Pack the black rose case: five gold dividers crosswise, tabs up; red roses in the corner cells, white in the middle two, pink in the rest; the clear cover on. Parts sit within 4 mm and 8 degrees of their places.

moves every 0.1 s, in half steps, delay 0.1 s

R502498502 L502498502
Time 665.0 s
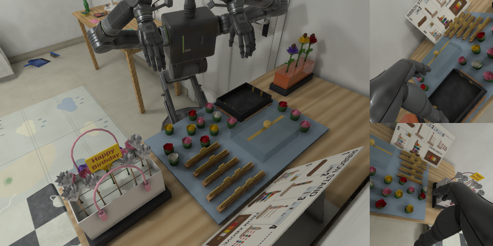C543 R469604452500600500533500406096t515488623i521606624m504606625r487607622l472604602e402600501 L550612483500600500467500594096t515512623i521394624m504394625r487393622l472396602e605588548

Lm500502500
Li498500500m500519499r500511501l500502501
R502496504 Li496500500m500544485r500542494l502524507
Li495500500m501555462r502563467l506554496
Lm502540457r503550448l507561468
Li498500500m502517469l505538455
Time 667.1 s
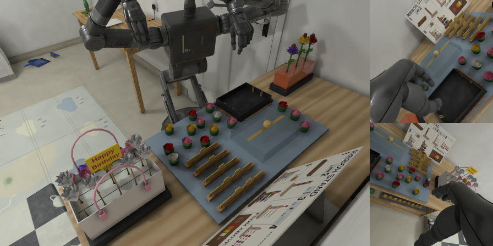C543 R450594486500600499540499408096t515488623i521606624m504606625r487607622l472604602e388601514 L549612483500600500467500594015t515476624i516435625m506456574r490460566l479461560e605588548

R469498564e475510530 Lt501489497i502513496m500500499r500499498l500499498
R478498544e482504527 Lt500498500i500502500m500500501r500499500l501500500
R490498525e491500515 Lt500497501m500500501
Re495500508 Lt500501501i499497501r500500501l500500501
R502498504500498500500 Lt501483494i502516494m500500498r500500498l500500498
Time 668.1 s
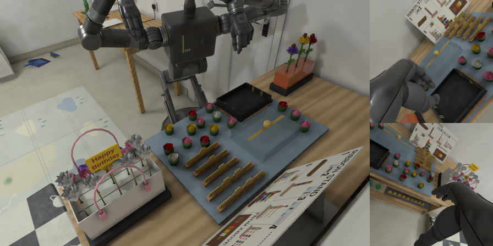C543 R444594498501600500543500410096t515488623i521606624m504606625r487607622l472604602e382604522 L550612483500600500467500594006t515469625i515438626m506456574r490460566l479461560e605588548

R502494506 L504496506
hold
hold
R502496502
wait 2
B501497501
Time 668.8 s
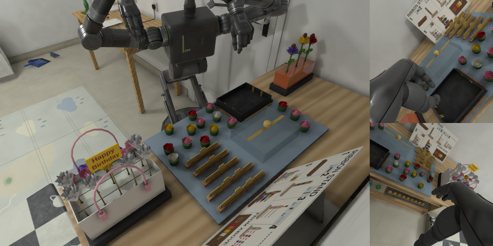C543 R444594499501600500543500410096t515488623i521606624m504606625r487607622l472604602e382603521 L550612483500600500467500594007t515469625i515438626m506456574r490460566l479461560e605588548

B504490504
B507481507
B510473510
B513466513
B517460516
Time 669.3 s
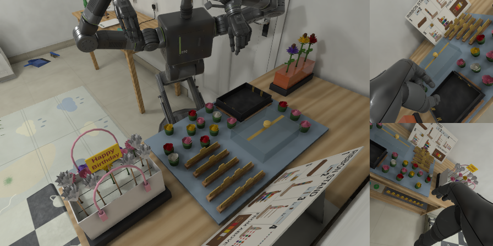C543 R439593490500600500545500411096t515488623i521606624m504606625r487607622l472604602e375603511 L545612478500600500464500593007t515469625i515438626m506456574r490460566l479461560e598588544

B519454518
B521448520
B523443522
B525440523
B525438524
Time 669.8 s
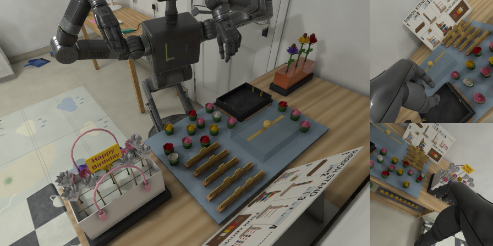C543 R424593465501600500552500415096t515488623i521606624m504606625r487607622l472604602e360603481 L531612461500600500457500590007t515469625i515438626m506456574r490460566l479461560e579588531

B526435525
B527433526
B527434525
L500498500 B526436525
B526436526
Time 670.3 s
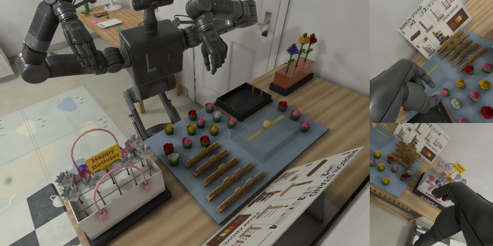C543 R414593433500600500560501420096t515488623i521606624m504606625r487607622l472604602e344603444 L520613438499600501449499586007t515469625i515438626m506456574r490460566l479461560e558588513

B521437524
B520443519
R510500499500500502500 B519450518
B520456518
B518462516
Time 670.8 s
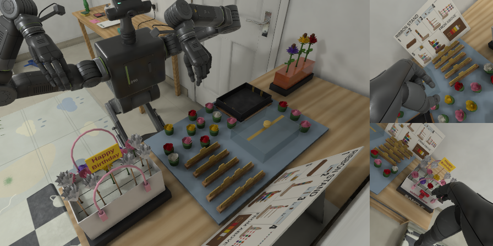C543 R399594407500600500566500425096t515488623i521606624m504606625r487607622l472604602e333602412 L504612421500600500442500582007t515469625i515438626m506456574r490460566l479461560e541588498

B515469513
B510476509
B507483506
B503491503
hold
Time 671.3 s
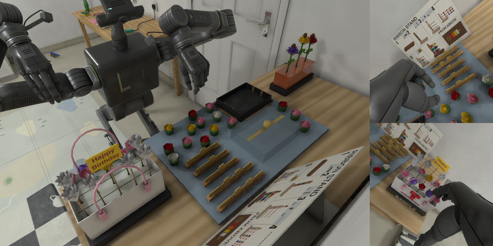C543 R395594395500600500568500427096t515488623i521606624m504606625r487607622l472604602e330603398 L500611412500600500440500580007t515469625i515438626m506456574r490460566l479461560e535588491

hold
hold
hold
hold
hold
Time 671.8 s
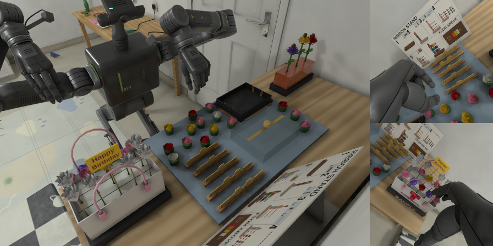C543 R396594395500600500568500427096t515488623i521606624m504606625r487607622l472604602e330603398 L501612413500600500440500580007t515469625i515438626m506456574r490460566l479461560e534588491

hold
hold
hold
hold
hold
L509508491
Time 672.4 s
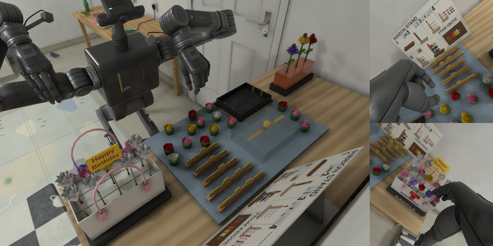C543 R396594395500600500568500427096t515488623i521606624m504606625r487607622l472604602e330603398 L501612413500600500440500580007t515469625i515438626m506456574r490460566l479461560e534588491

L522518478498498500500
L537536459498496498500
L551548442498494498500
L560560429496494498500
L564564423496494498500e499540466
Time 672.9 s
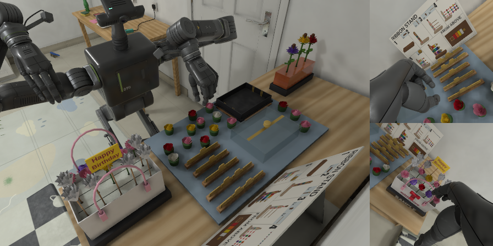C543 R396594395500600500568500427096t515488623i521606624m504606625r487607622l472604602e330603398 L510621401501600499437501578007t515469625i515438626m506456574r490460566l479461560e535594486

L567566421496494498500e497536466
L567566421496494498500e491538463
L567564421494494498500e487538461
L567566421494494496500
L564572425494492496500
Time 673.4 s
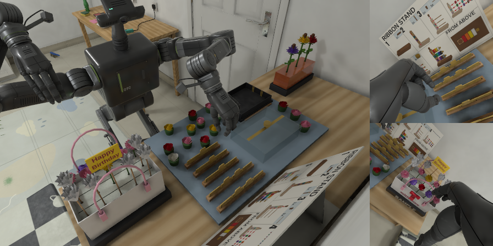C543 R396593395500600500568500427096t515488623i521606624m504606625r487607622l472604602e330603398 L527638381503600497433504575007t515469625i515438626m506456574r490460566l479461560e532604476

L558578432
L544576449496496498500
L529568466
L515552485496498500500
L506534496
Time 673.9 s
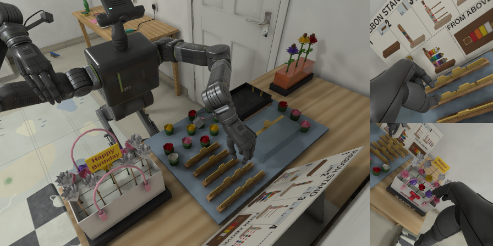C543 R396594395500600500568500427096t515488623i521606624m504606625r487607622l472604602e330603398 L536656369504600495431506572007t515469625i515438626m506456574r490460566l479461560e528615468

L502516502
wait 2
L500498502
hold
L500502502
L498510500
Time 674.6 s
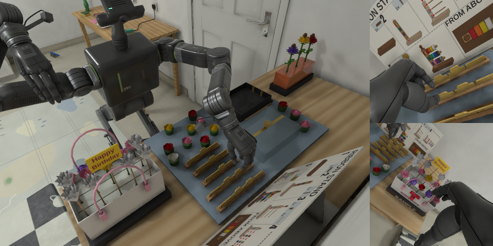C543 R396594395500600500568500427096t515488623i521606624m504606625r487607622l472604602e330603398 L536658368504600495431507572007t515469625i515438626m506456574r490460566l479461560e529616468

L496522500500500498500e496504496
L496532500
L498530502t500493500i500506500
L500524504
L502512504t500493500i501506500
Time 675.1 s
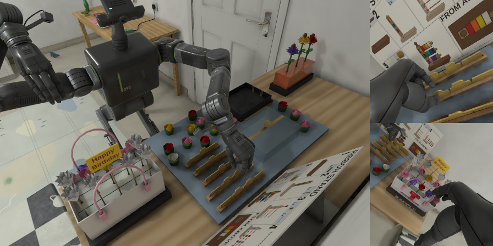C543 R396594395500600500568500427096t515488623i521606624m504606625r487607622l472604602e330603398 L536664368505600495431507572002t515466625i516441626m506456574r490460566l479461560e529619467

Lt500494500i501506500
Lt500495500i501506500
L500498502t501496499
Lt501493497i501507497m500500497r500500497l500500498
Ll501500497
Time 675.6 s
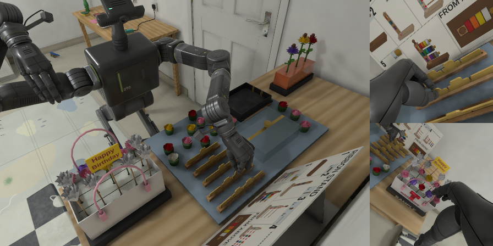C543 R396594395500600500568500427096t515488623i521606624m504606625r487607622l472604602e330603398 L536666368505600495431507572000t515460625i516446626m506456574r490460566l479461560e529619467

Lt500492498i501508498m500500497r500500497
Lm500500497r500500497l501499497
Lm500500497r500500497
hold
Lm500500497r500499498l500499498
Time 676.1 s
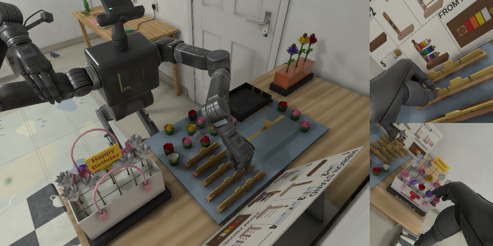C543 R396594395500600500568500427096t515488623i521606624m504606625r487607622l472604602e330603398 L536666368505600495431507572000t515459625i516446626m506456569r490460561l479460555e529619467

L502496502
L502482502
L500464504
L500438506
L503424514
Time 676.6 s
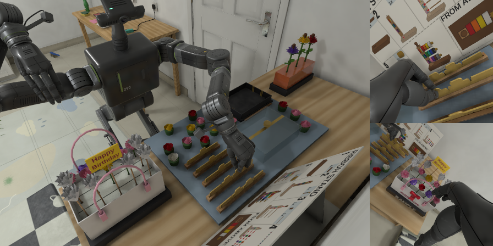C543 R396594395500600500568500427096t515488623i521606624m504606625r487607622l472604602e330603398 L536660368505600495431507572000t515460625i516447626m506456566r490459559l479459553e528616468

L509426535
L515440561e536464551
L521462590
L523480608
L526494619
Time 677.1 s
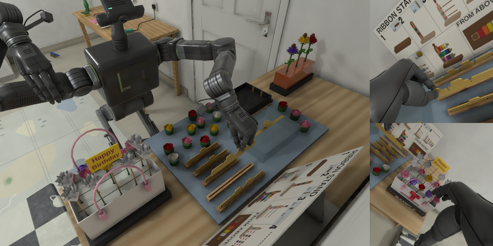C543 R396594395500600500568500427096t515488623i521606624m504606625r487607622l472604602e330603398 L539648381506600494431508572000t515460625i516447626m506456566r490459559l479459553e535610477

L526498619
L526498619502498500500e544500604
L525498616e535498607
L524498618
L526500619502500500500
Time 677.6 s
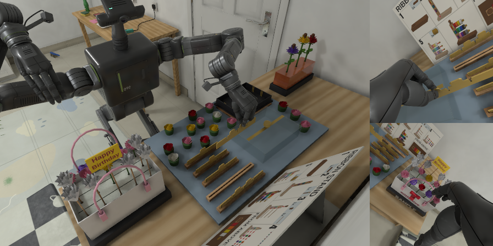C543 R396594395500600500568500427096t515488623i521606624m504606625r487607622l472604602e330603398 L545647409506600495430508571000t515460625i516447626m506456566r490459559l479459553e548610503

L526498619
L527498617t502492497
L527498617
L525500616502500500500
L525498616
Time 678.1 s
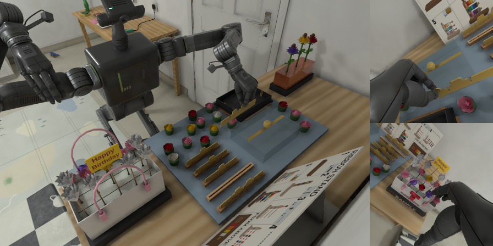C543 R396594396500600500568500427096t515488623i521606624m504606625r487607622l472604602e330603398 L553647441506600495430508571000t515460625i516447626m506456566r490459559l479459553e551616537

L524498618
L527498617502500500500
L527498615
L525500612
L523500608
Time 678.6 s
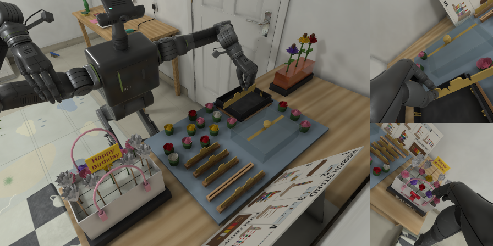C543 R396593396500600500568500427096t515488623i521606624m504606625r487607622l472604602e330603398 L559647469507600496430508571000t515460625i516447626m506456566r490459559l479459553e542623565

L520506594
L516514574
L510520545e471520538
L506520523e484514519
L502512506e496508506
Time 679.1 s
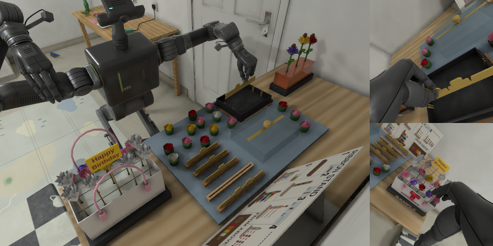C543 R396594396500600500568500427096t515488623i521606624m504606625r487607622l472604602e330603398 L563651485506600496431507572000t515460625i516447626m506456566r490459559l479459553e532628579

hold
hold
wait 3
L500500498
L500500496
hold
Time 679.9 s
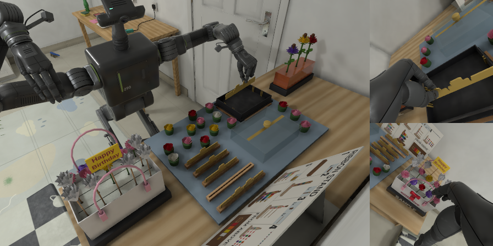C543 R396593396500600500568500427096t515488623i521606624m504606625r487607622l472604602e330603398 L563652485506600496430507572000t515460625i516447626m506456566r490459559l479459553e532628579

hold
L500498500500498498500
hold
L500500500
L498506500496502500500
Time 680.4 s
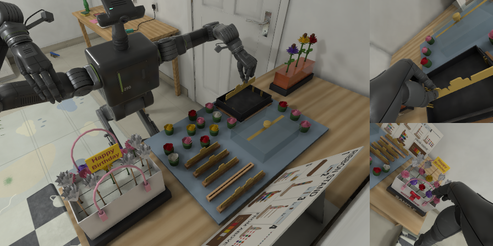C543 R396593396500600500568500427096t515488623i521606624m504606625r487607622l472604602e330603398 L563652485507600496430508571000t515460625i516447626m506456566r490459559l479459553e532628579

L496514500494502498500
L494518500494502498500
L496520498496502498500
L496516498
L496510496498500500500
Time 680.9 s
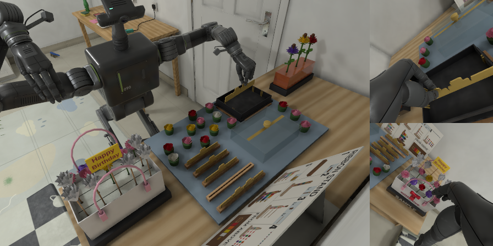C543 R396593396500600500568500427096t515488623i521606624m504606625r487607622l472604602e330603398 L562656485509599492431512572000t515460625i516447626m506456566r490459559l479459553e529629582

L498510498496500504500
L502516502495500508500
L504524504495500508500
L504530502
L502530500
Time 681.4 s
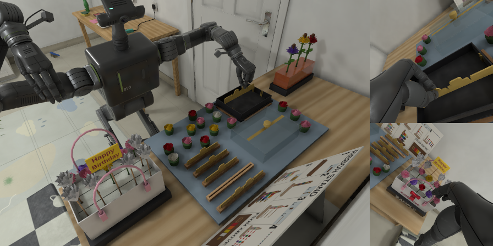C543 R396593396500600500568500427096t515488623i521606624m504606625r487607622l472604602e330603398 L562660485505599489431511571000t515459625i516447626m506456566r490459559l479459553e528630583

L498528498
L498516500
hold
hold
hold
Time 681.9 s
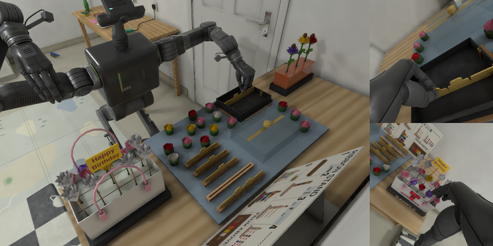C543 R396593396500600500568500427096t515488623i521606624m504606625r487607622l472604602e330603398 L562665485505599489431511571000t515460625i516446626m506456566r490459559l479459553e527630584

Lt501496499i501504499
Lt501500500i500501500
Lt500501500i500499500
Lt500502500i500498500
Lt500502500i500497500
Lt500503500i499496500
Lt500507500i498489499m500500503r500500502l500500502
Li498486498m500500505l500501504
Li499491497m500500506
Li500498500m500501504r500500502l500502503
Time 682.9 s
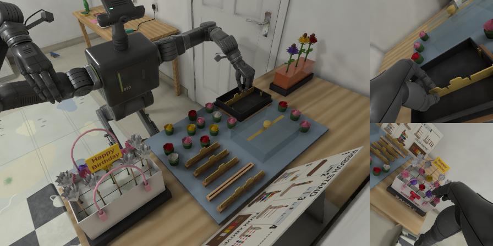C543 R396593396500600500568500427096t515488623i521606624m504606625r487607622l472604602e330603398 L562665485505599489431511571006t515468625i515436625m506456570r490459561l479460556e527630584

Li500502501m500500502l500501502
Li500503501m500500502r500500502
Lr499500502l501500501
hold
Lr500500502
